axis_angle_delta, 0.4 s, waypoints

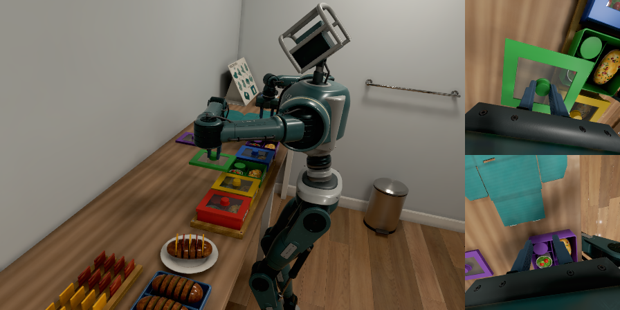R 262 -378 126, 0 1 -100, -100 -1 0, 40. L 377 113 114, 1 0 -100, -100 -3 -1, 26. Base. Camera -8 1336 714, 22 -88 -42, -96 -28 8

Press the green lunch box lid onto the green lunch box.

right position: 0.0 0.0 0.0
left position: -6.8 -3.2 -1.1; rotation: -0.44 0.90 0.02 0.3; gripper: 1.0
base: 0.0 0.0 0.0
